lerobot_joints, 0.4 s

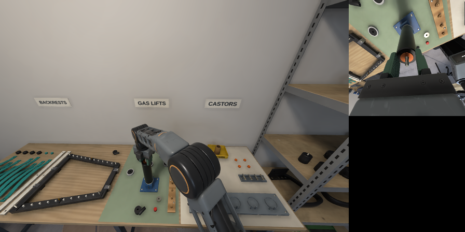R joints -39 33 79 0 68 62, 467 336 240, 1 1 -100, -38 -92 -1, 39. Torso joints 512. Base. Camera 31 169 766, 87 2 -49, 2 -100 0
{"j1.pos": -39.5, "j2.pos": 33.0, "j3.pos": 78.9, "j4.pos": 0.1, "j5.pos": 67.7, "j6.pos": 61.9, "grip.pos": 41, "t1.pos": 512.3, "forward.pos": 0.0, "left.pos": 0.0, "turn_left.pos": 0.0}

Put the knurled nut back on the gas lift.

{"j1.pos": -39.5, "j2.pos": 29.9, "j3.pos": 76.3, "j4.pos": 0.1, "j5.pos": 73.4, "j6.pos": 58.4, "grip.pos": 41, "t1.pos": 512.3, "forward.pos": 0.0, "left.pos": 0.0, "turn_left.pos": 0.0}
